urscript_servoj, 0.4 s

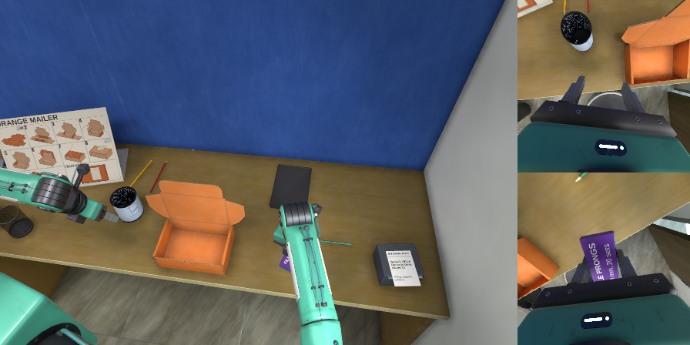R joints 36 47 -42 95 56 -95 38, 576 -359 155, 0 -1 -100, -12 -99 1, 49. L joints 58 53 -80 137 43 -90 81, 444 193 241, 37 0 -93, 0 -100 0, 70. Torso joints 752. Base. Camera 107 -496 1094, 58 29 -76, 41 -91 -4
servoj([0.6248, 0.8213, -0.7258, 1.6611, 0.9775, -1.6659, 0.6624]) # right
rq_move(142) # right
servoj([1.0105, 0.9186, -1.4034, 2.3836, 0.7534, -1.5625, 1.4205]) # left
rq_move(92) # left
set_torso([0.752])
set_base([0.000, 0.000, 0.0000])

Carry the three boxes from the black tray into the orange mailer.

servoj([0.6382, 0.7685, -0.7593, 1.6792, 0.9498, -1.6838, 0.6718]) # right
rq_move(153) # right
servoj([1.0161, 0.9347, -1.4045, 2.3476, 0.7711, -1.4511, 1.2743]) # left
rq_move(111) # left
